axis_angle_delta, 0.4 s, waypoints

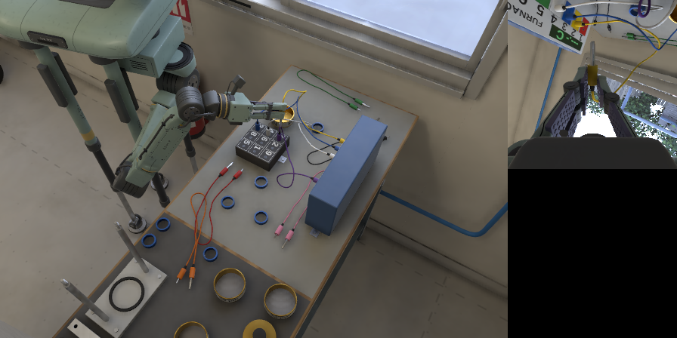R 602 -124 1111, 82 48 -31, -57 75 -34, 12. Base. Camera 808 -895 1963, -20 54 -82, 95 31 -3

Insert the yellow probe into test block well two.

position: -4.1 -3.0 -3.7; rotation: 0.98 0.08 -0.18 19.5; gripper: 0.0
base: 0.0 0.0 0.0
